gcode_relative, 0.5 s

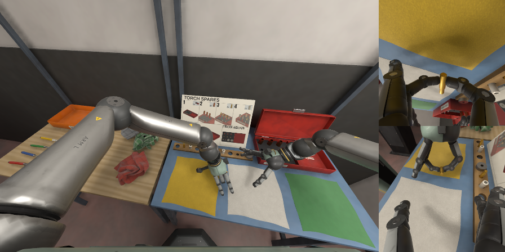R 425 -294 87, -4 74 -67, 99 10 5, 126, tips 0 -76 145, 23 98 134, 0 74 147, -23 101 131. L 415 -168 38, 1 -39 -92, 100 9 -3, 8, tips 0 16 129, 23 -86 142, 0 -10 130, -23 -86 142. Base. Head 0 45. Camera 136 -3 668, 70 0 -71, 0 -100 0

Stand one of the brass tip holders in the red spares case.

T2 G91 G1 X0.6 Y2.7 Z3.0 A-11.2 B-1.1 C0.2 S0.0
